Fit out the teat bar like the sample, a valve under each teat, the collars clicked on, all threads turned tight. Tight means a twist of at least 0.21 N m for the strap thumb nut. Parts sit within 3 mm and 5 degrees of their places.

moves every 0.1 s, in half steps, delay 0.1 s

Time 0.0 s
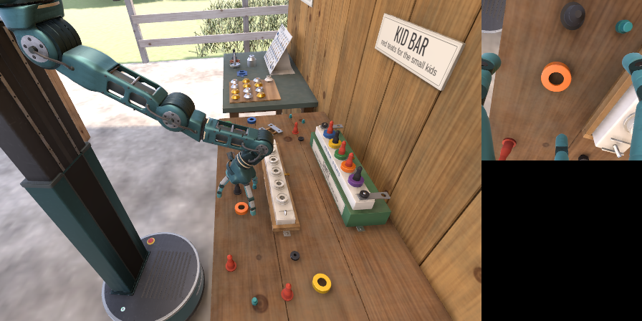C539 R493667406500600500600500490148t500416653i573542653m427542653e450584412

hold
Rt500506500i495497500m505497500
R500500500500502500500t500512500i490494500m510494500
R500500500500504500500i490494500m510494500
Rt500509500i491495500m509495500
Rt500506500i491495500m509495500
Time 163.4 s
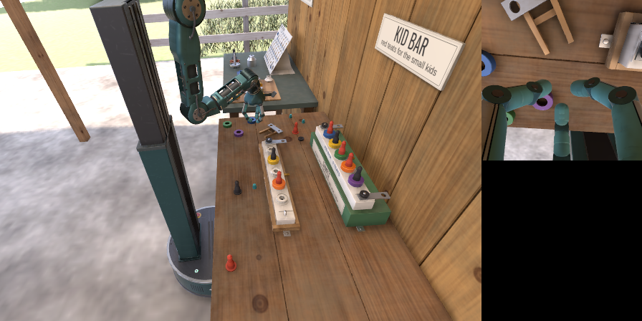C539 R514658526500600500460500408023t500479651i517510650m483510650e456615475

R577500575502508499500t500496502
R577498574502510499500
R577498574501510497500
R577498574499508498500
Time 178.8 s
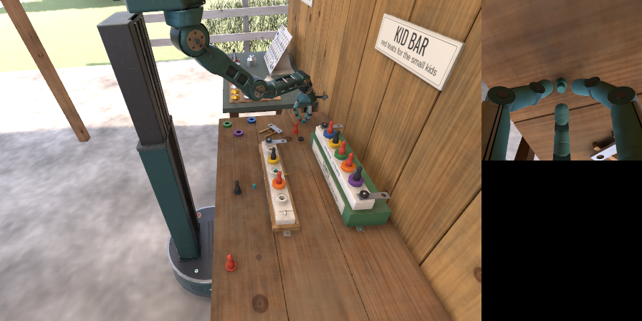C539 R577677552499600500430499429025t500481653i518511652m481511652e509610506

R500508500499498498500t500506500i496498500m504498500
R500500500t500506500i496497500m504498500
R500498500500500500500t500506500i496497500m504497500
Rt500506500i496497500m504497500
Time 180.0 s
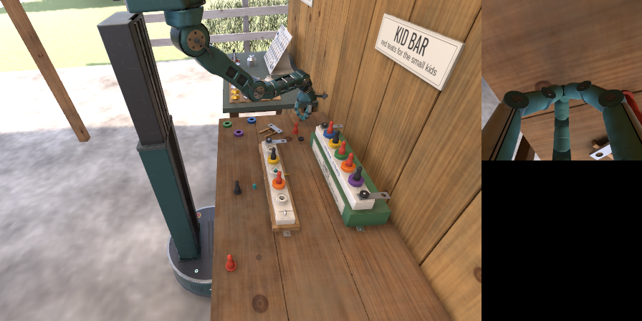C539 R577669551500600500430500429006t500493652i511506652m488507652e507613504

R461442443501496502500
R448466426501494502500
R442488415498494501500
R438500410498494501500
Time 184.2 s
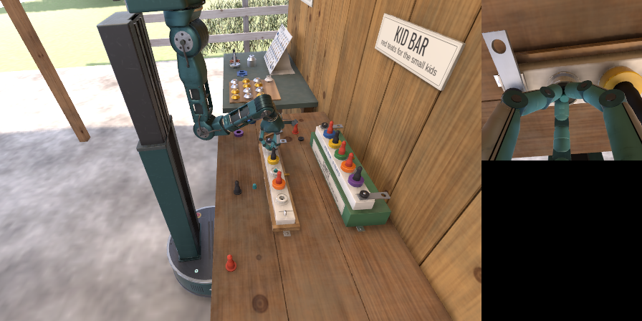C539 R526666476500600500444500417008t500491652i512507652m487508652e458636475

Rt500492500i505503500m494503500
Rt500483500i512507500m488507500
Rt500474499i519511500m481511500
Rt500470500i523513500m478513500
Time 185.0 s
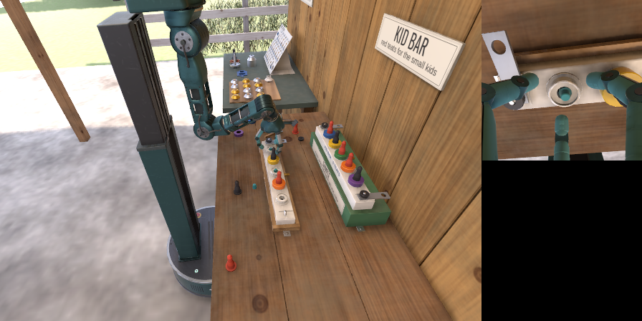C539 R526666477500600500444500417063t500463652i535520652m464521652e458636475

hold
hold
Ri499499500
hold
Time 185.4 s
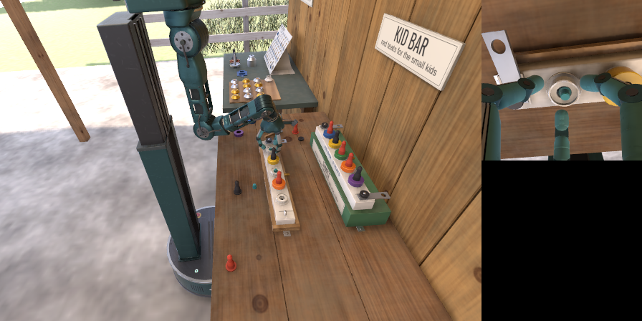C539 R526666477500600500444500417049t500467652i529517652m472516653e458636475

hold
R500500500500498500500
hold
hold
R502496499500502500500
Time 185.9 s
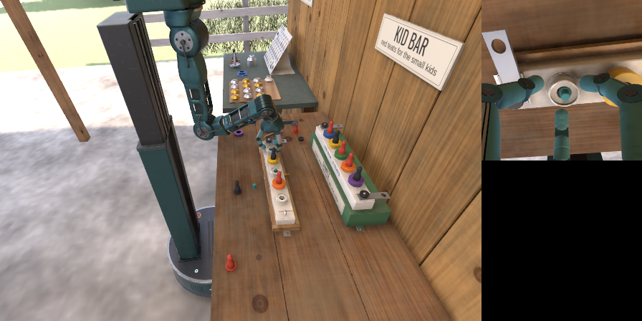C539 R526666477500600500444500417049t500467652i528516652m472516653e458636475

R500484500
R501470502
R505466506
R510472515
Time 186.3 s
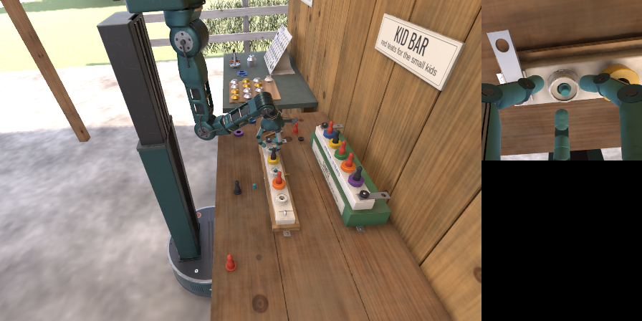C539 R526662477500600500444500417049t500467652i528516652m472516653e460636474

R525484537
R539494557
R552500573
R560502584
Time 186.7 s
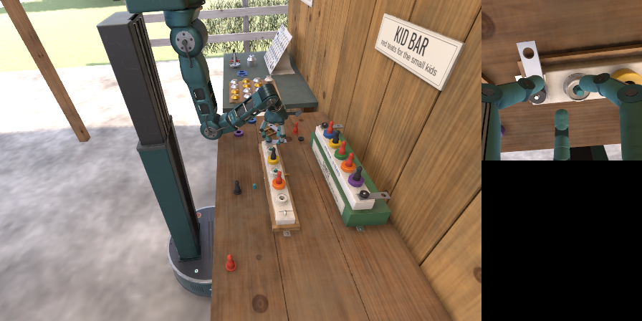C539 R533659486500600499444499417049t500467652i528516652m472516653e468635475

R562500590
R561500588
R561500588
R560500589502502499500
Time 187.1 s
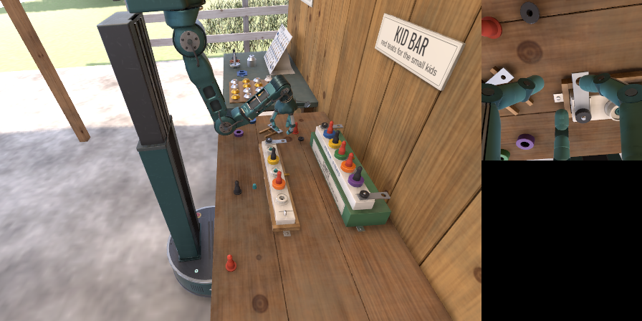C539 R546659506499600499444499417049t500467652i528516652m472516653e482632481

R559498587
R559500583
R549504567
R535508548
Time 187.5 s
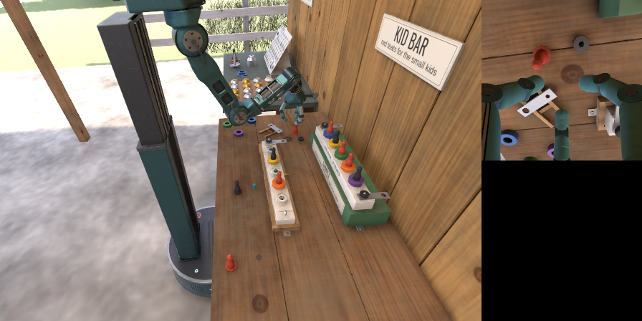C539 R559659525499600499443499418049t500467652i528516652m472516653e493626490

R519516524
R506522508
R500516500
hold
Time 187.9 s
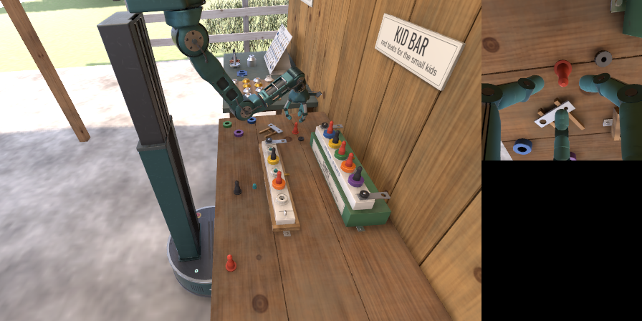C539 R562663530499600500443499418049t500467652i528516652m472516653e495625491

hold
hold
hold
R500500500
Re497492499
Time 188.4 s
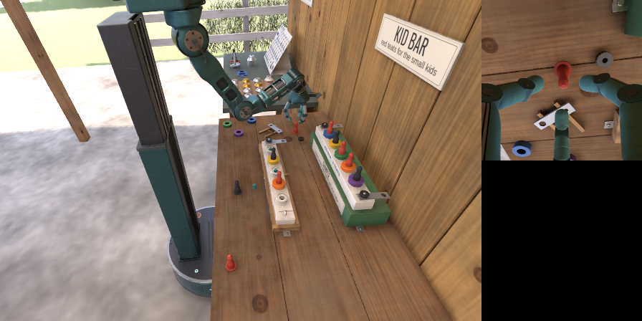C539 R562663530500600500443500418049t500467652i528516652m472516653e494625491

Re495482498
R500502500e492474497
Re492472497
Re492468497
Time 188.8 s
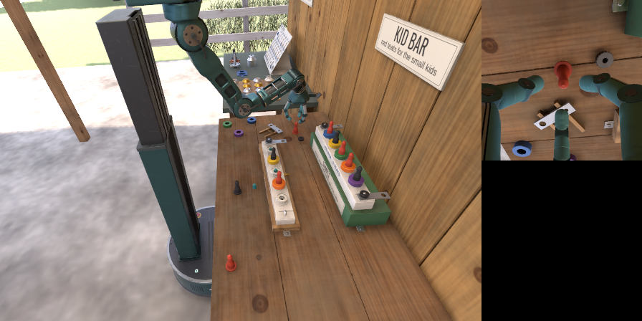C539 R563663530500600500443500418049t500467652i528516652m472516653e493620490

Re492466497
Re492464497
Re494464496
R500500500e495464498
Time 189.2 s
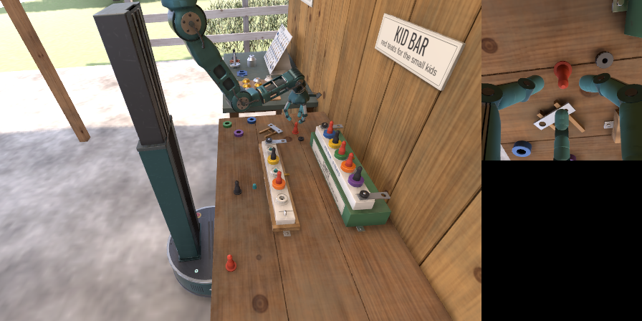C539 R563663530499600500443500418049t500467652i528516652m472516653e492612490

Re495468498
Re497474499
R500498500e497480499
Re497486499
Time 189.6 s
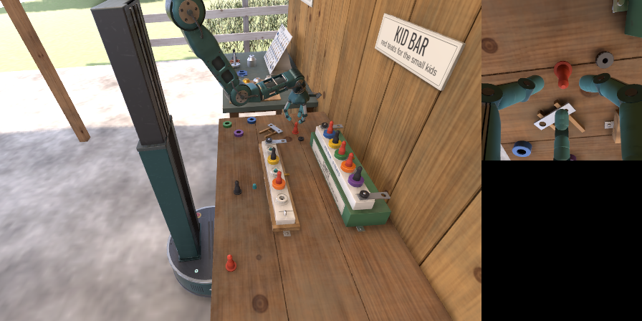C539 R562663530500600500443500418049t500467652i528516652m472516653e492606490

hold
hold
R500504500t500499501m501500500
R501524497t500504501i496498500m505497500
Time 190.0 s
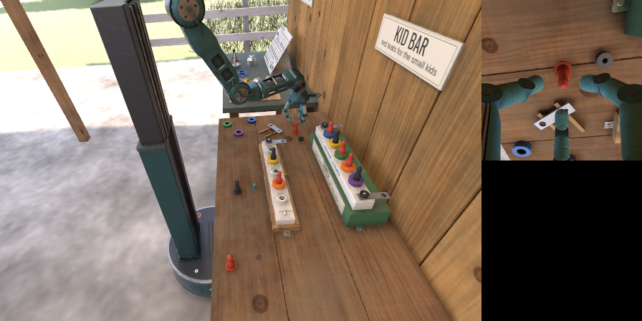C539 R563663530500600500443500418049t500467652i528516652m472516653e492605490

R501546497
R501556497t500506500i496498500
R501556497500502500500t500506500i496498500m505497500
R499544498t500506500i496498500m505497500
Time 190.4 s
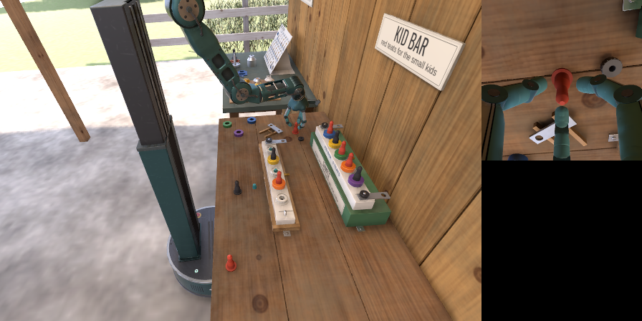C539 R563675529499600500442499418038t500473653i524514652m477513653e493605490

R500528500t500506500i496498500
R500514500501498497500t500506500i496498500m505497500
R500504500501496497500t500506500i496498500m505497500
R500500500500500500500t500506500i496498500m505497500
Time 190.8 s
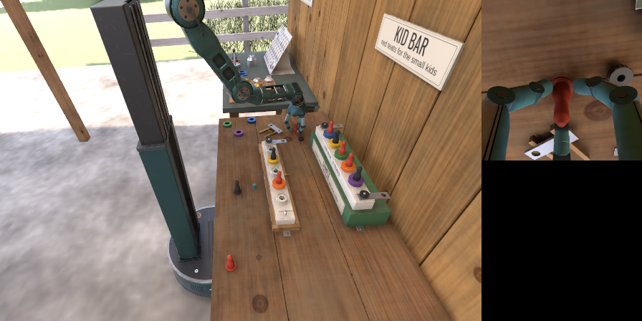C539 R563679529500600500443500418025t500480653i520511652m483510653e493605490

Rt500506500i496498500m505497500
Rt500501499i496498500m501500499
R500500500500498500500i496498500
R498500501500500500500t500505498i497498498m506497497
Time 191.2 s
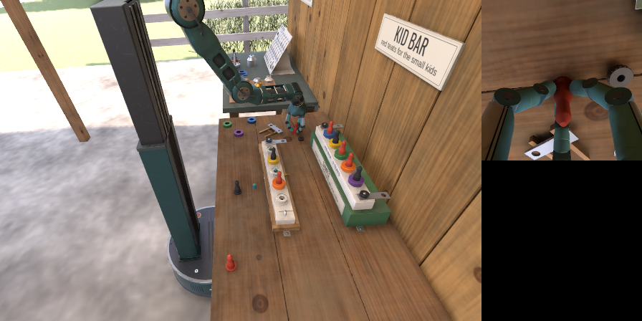C539 R563679529500600500443500418021t500482653i517510653m483510653e494604490

R500496500t500509497i494496497m510494496
R500484500500502500500t500509497i494496496m511493496
R499468498m510494496
R496442496i493496496
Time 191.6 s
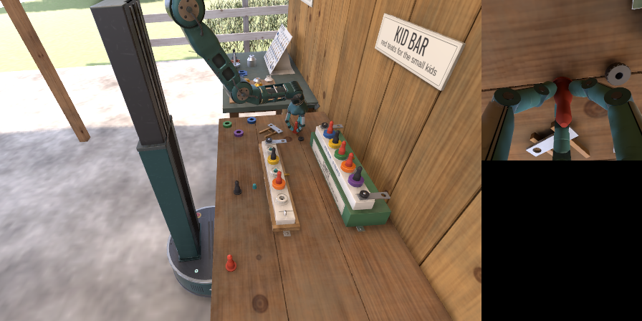C539 R563675529500600500442500418018t500484653i516509652m485509653e492605490

R489420487
R477418467t500508497m510494495
R464430449t500509496i492496496m511493494
R452456430t500510496i491495496m512492494
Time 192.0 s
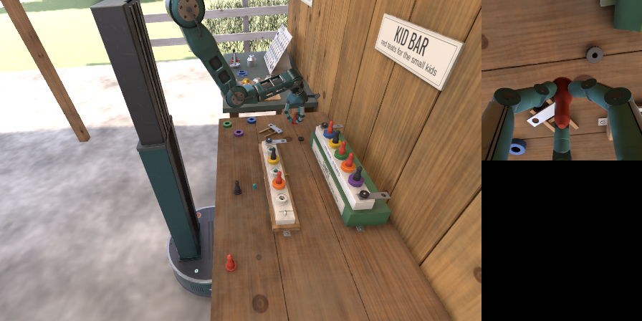C539 R558658522501600500442500418017t500484653i515509651m485509653e486609486

R444480418
R440496414499498503500
R440500414
R438502415m512492493
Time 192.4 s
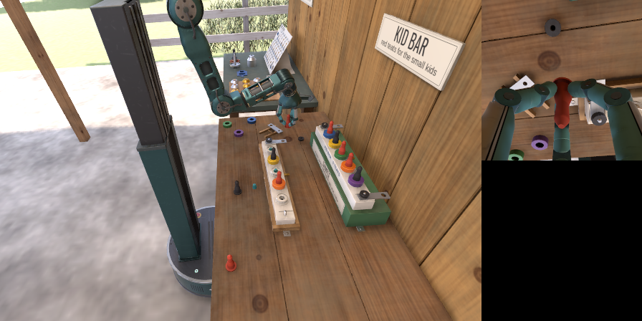C539 R545656504500600500443500418016t500485653i515509652m486508653e472613478

R438502415
R440502414i490494495m511493494
R443502417500498500500
R448502426
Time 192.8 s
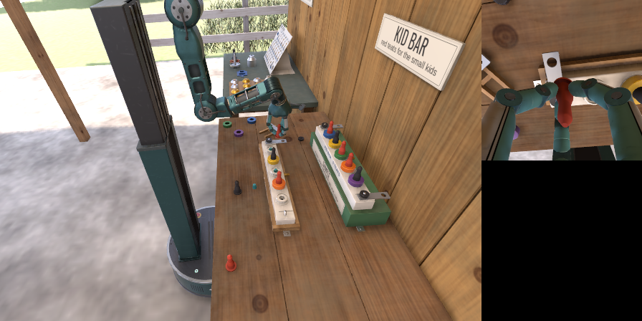C539 R532656485500600501443501418015t500486652i516509652m487508652e458615475

R457500441
R474502461
R488504481t500506497i491495496m509494496
R496510493t500505497i493496496m507495496
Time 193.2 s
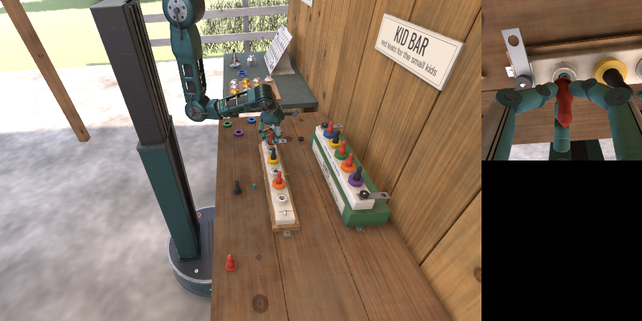C539 R525656476500600501444501417015t500486652i516509652m486508652e453615476

R499516498498500501500
R500512500
Rt500505498i493496497
hold
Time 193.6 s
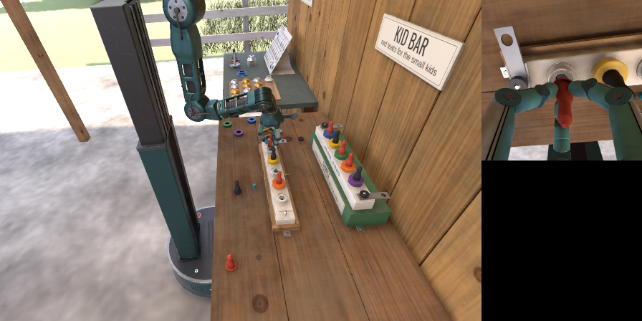C539 R525658476500600500444500417016t500486652i516509652m486508652e452615476

hold
R502502504
R503504505
R502512504
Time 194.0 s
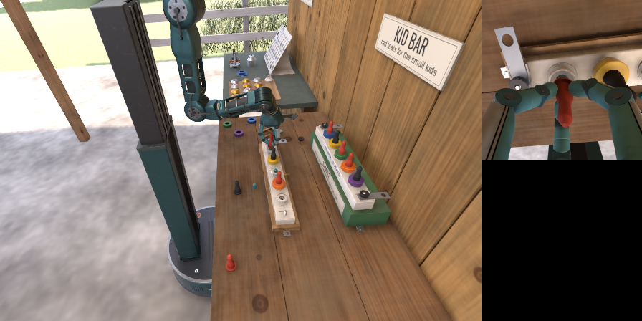C539 R525659476500600500444500417016t500486652i516509652m486508652e452615476

R500518500
R498518501
R500516500
R500514500
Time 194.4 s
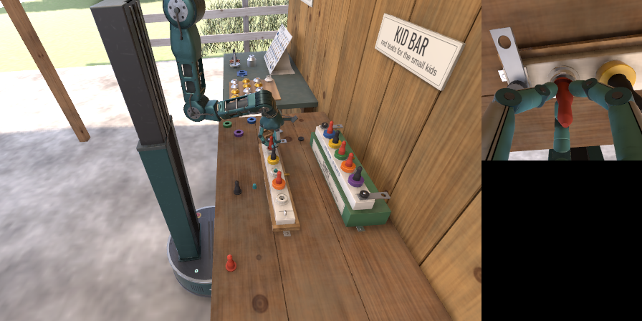C539 R525663476500600500444500417016t500486652i516509652m486508652e452615476

R500510500
R500506500
hold
hold
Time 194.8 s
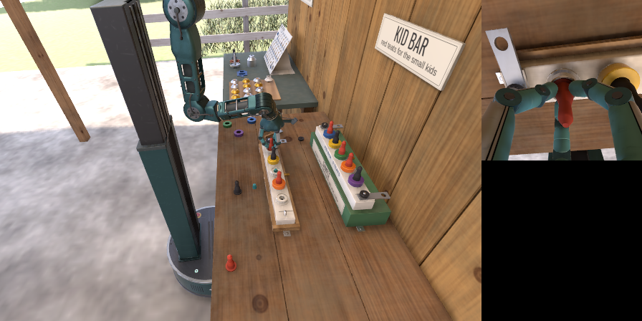C539 R525664476500600500444500417016t500486652i516509652m486508652e452615476

R500500500500498500500t500503499i496498498m504498498
Rt500501500i499500500m501500500
Rt500499500i501500500m499500500
R500500500500502500500t500498500i501501500m499501500
R500502500500500500500t500497500i502501500m498501500
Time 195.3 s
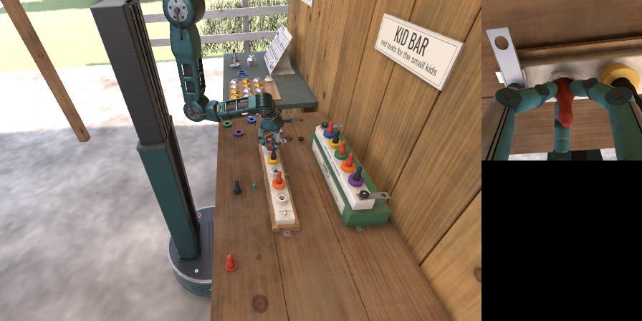C539 R525664476500600500444500417018t500485653i518510652m485509653e452615476

R500502500500498500500t500497500i502501500m498501500
R500500500t500490500i508505500m492505500
R500496500500502500500t500486500i512507500m488507500
R500484500t500482500i516509500m485509500
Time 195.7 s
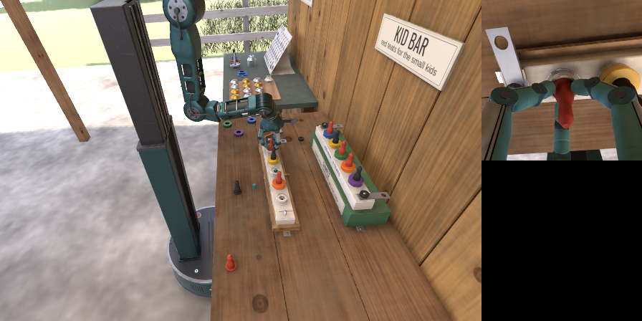C539 R525664476500600500444500417030t500478653i522513652m481511653e452615476

R500466500t500482500i516509500m484509500
R500440500t500487500i511506500
R499424503i505503500
R497432517i501500500
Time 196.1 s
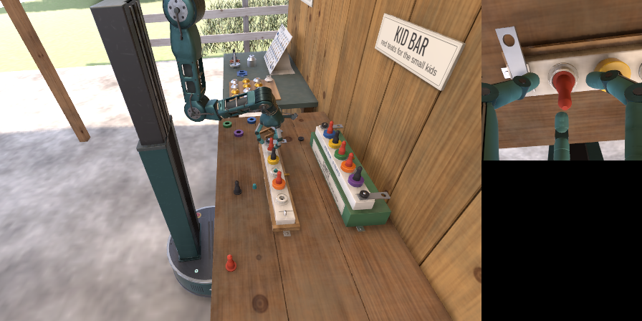C539 R525654476500600500444500417068t500458653i538522652m464521653e454615476

R493454535501496502500
R487476560501494502500
R483492582500492500500
R478500596500490500500
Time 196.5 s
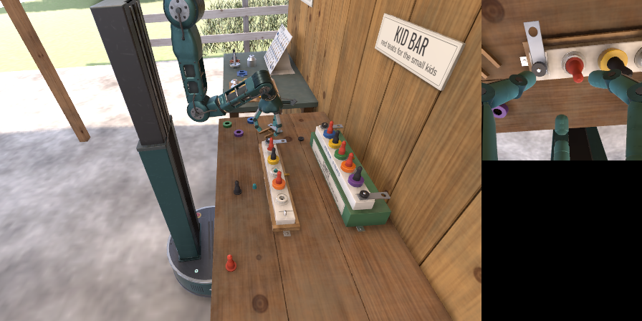C539 R523645486500600500446500416070t500457653i538522652m463521653e453615475

R477502603500490500500
R478500605502490499500
R478500605502490499500
R478500605503488501500
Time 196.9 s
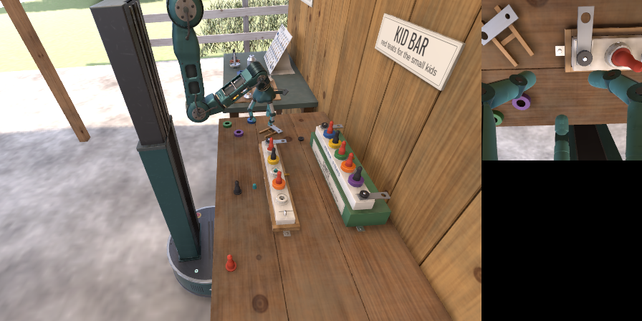C539 R518646509500600499453499412070t500457653i538522652m463521653e453615474

R478500605503488501500
R478502605502490499500
R478508605502490499500
R480524599503490501500
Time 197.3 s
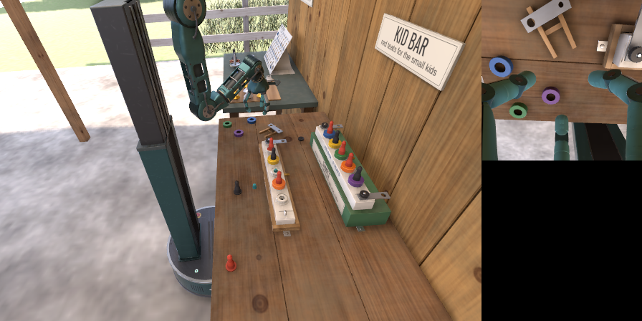C539 R513646532500600499461500408070t500457653i538522652m463521653e460614479

R480540595501490502500
R481556588500492500500
R484566580502492499500
R487574564503492501500
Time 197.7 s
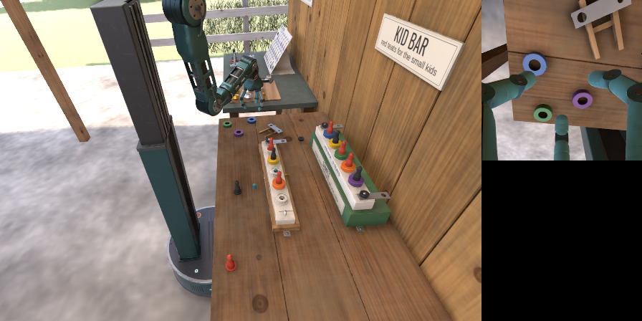C539 R508656553500600499467499406070t500457653i538522652m463521653e464613486

R491574549
R495558527502498499500
R498536510
R501516502
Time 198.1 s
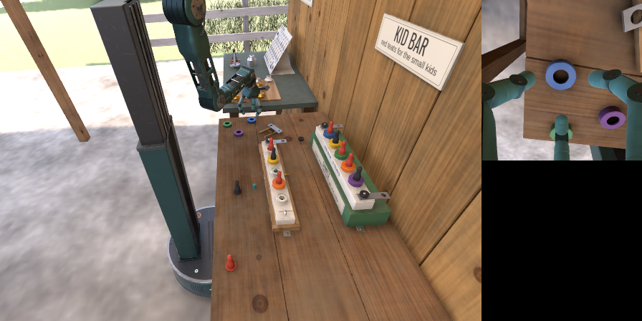C539 R506670562500600499470499404070t500457653i538522652m463521653e465613490

hold
hold
hold
R501522497t500503500i498499500m503498500
